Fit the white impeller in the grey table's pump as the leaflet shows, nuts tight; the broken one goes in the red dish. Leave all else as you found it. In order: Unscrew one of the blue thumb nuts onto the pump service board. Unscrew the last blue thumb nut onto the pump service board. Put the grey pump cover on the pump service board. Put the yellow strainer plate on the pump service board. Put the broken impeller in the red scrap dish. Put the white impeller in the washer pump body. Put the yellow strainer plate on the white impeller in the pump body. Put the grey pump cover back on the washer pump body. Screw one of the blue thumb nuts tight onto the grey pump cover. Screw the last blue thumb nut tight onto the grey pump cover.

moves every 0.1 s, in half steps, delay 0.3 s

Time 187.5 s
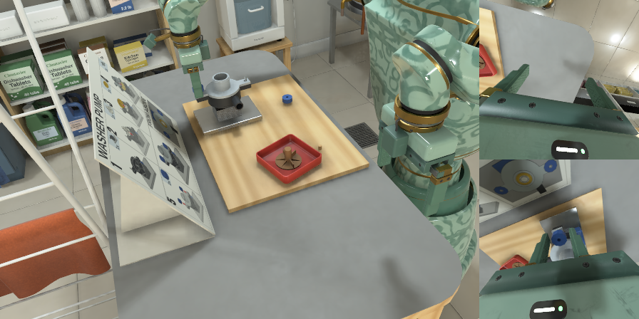C541 R454636474500600500461500592038e495579534 L548623369500600499532499405110e615585345

R502498500500394502500
R502498500500394502500
R502498500500394500500
R500498502498394498500
R500498502498394500500
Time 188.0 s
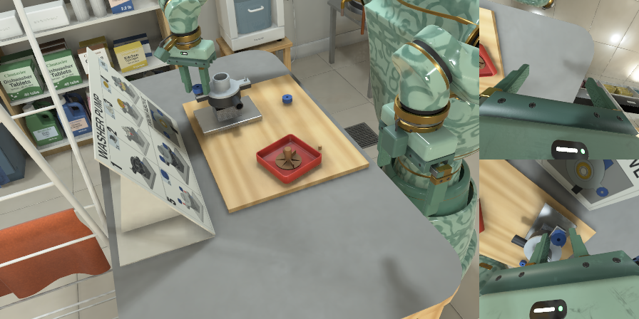C541 R454636474499600500402499517038e496578534 L548623369500600499532500405110e615585345

R500500500500394500500
R502498500500392500500
R502498500498392500500
R500498502498394500500
R500500502500398500500
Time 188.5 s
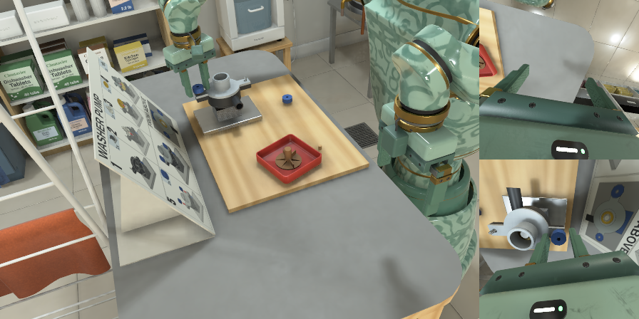C541 R454636474500600500432500427038e496577534 L548623369500600499532500405110e615585345

R502498500500410500500
R502498498500428500500
R502498500500458500500
hold
hold
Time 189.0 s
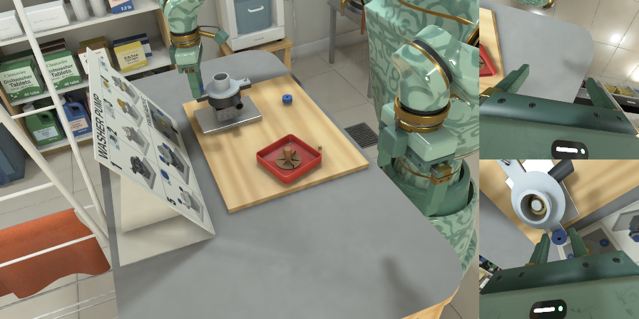C541 R454636474500600500512500401038e496576533 L548623369500600499532500405110e615585345

R500500500500500500462
hold
hold
hold
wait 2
R502498500500506500500
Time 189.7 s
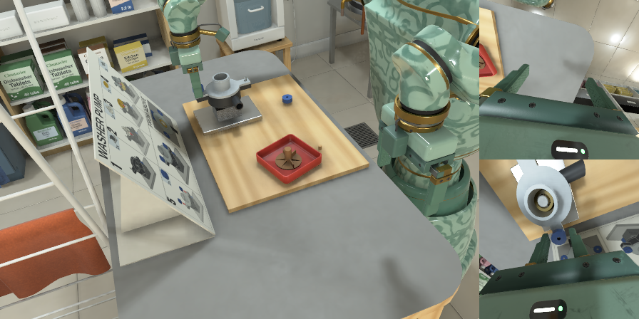C541 R454636474500600500518500402037e496576533 L548623369500600499532499405110e615585345

R502498500500530500500
R502498500500556500500
R502498500500582500500
R502498500500598500500
R502498500502606500500
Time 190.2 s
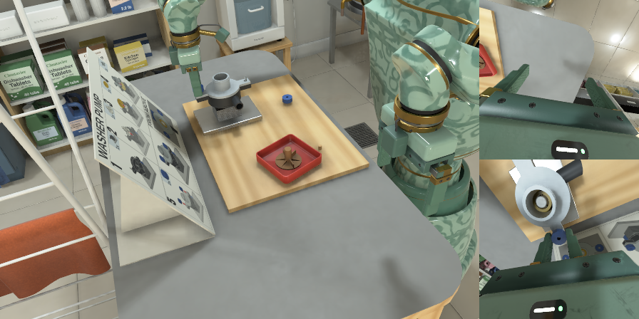C541 R454636474500600500503500400027e496576533 L548623369500600499532499405110e615585345

R502498500502608500500
R502498500502608500500
R500498500502608500500
R500498498502606500500
R500498498500606498500
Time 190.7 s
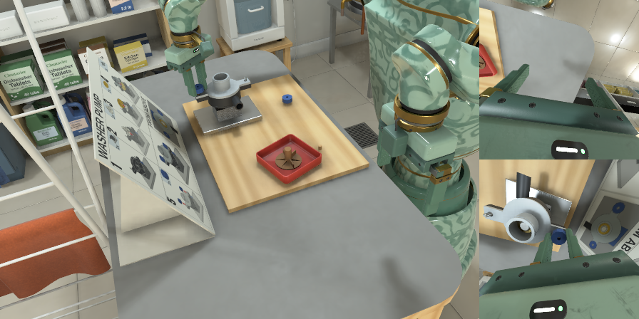C541 R454636475500600500422500438027e496577534 L548623370500600499531499405110e615585345

R500498498500608498500
R500498498500608500500
R500498498500608500500
R498498498500608498500
R498498498500608498500
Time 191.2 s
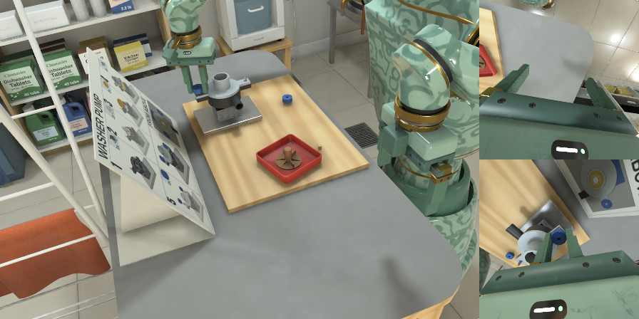C541 R455636475500600500405500532027e495578535 L548623370500600499531499405110e615585345

R498498500500608500500
R498498500500608500500
R498498500500608500500
R498498500502606500500
R498498500502606500500
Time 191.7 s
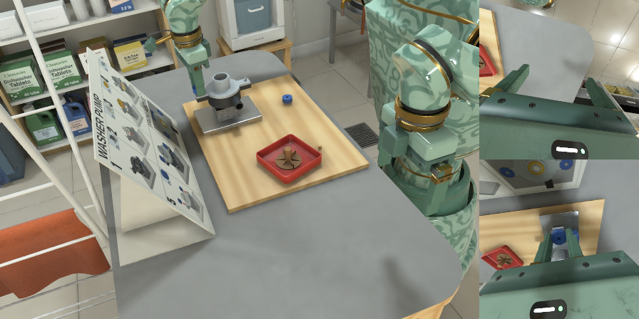C541 R455636474500600500476500597027e495580535 L548623369500600499532499405110e615585345

R498498500502608500500
R498498502502608500500
R498498502502608500500
R498498502502608498500
R498498502502608498500
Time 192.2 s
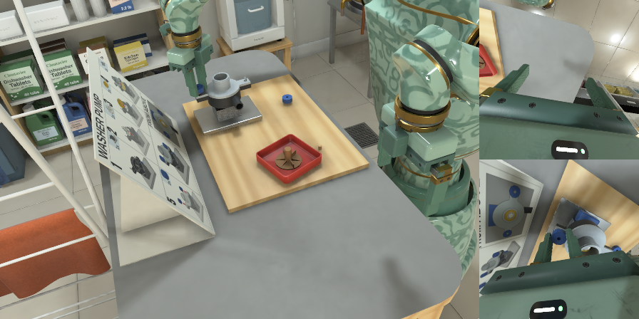C541 R455636474500600499569501573027e494582535 L548623369500600499532500405110e615585345

R500498502502608498500
R500498502502608498500
R500498502500606498500
R500498502500592498500
R502498502500572498500
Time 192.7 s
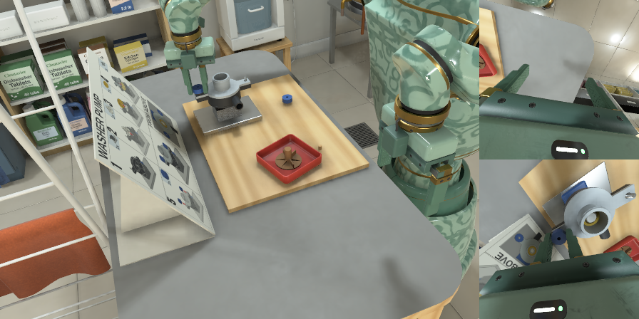C541 R454636474499600500598500481027e494584535 L548623369500600499532500405110e615585345

R502498502500542498500
hold
hold
hold
R502498502500500500511
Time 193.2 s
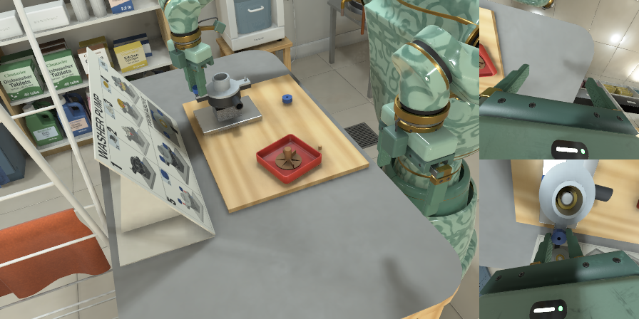C541 R454636474500600500567500426027e494585535 L548623369500600499532500405110e615585345

hold
hold
hold
R502498500500484498500
R502498500500458500500
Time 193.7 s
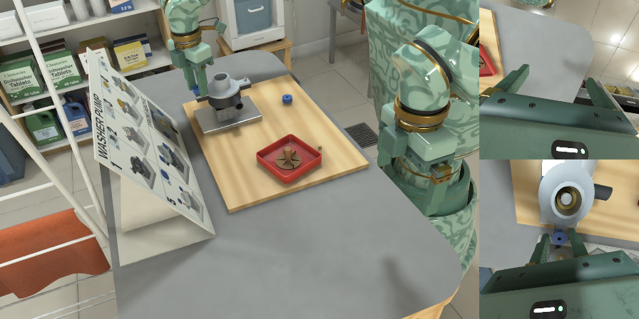C541 R454636474499600500567500426038e494585535 L548623369500600499531499405110e615585345

R500498500500430500500
R500500500500408500500
R502500500498398500500
R502500500498394500500
R500498502498394500500
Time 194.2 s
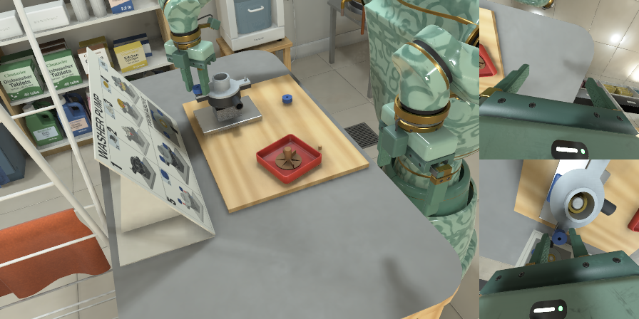C541 R454636474500600500594500465038e494584535 L548623369500600499532499405110e615585345

R500498500500394502500
R502498500500394502500
R502498500500394500500
R500498500498394500500
R500498500498394500500
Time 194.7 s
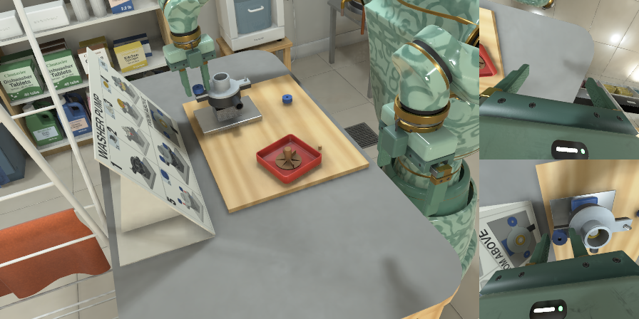C541 R454636474500600500581500559038e495581535 L548623369500600499532500405110e615585345

R502500502500394500500
R502500500500394502500
R500498500498394500500
R500498502498394500500
R500498502498394500500
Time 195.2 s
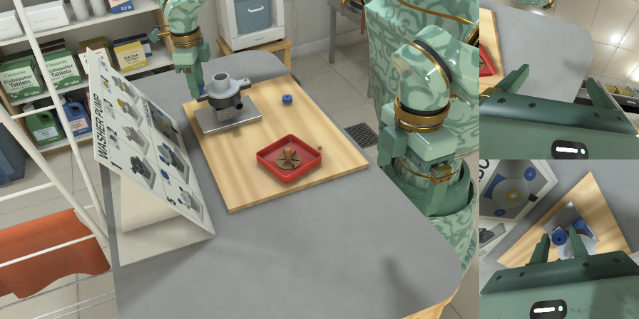C541 R454636474500600500495500600038e495580534 L548623369500600499532500405110e615585345

R502498500500394500500
R502498500500394502500
R500500500498394502500
R500500502498394500500
R500500502500394500500
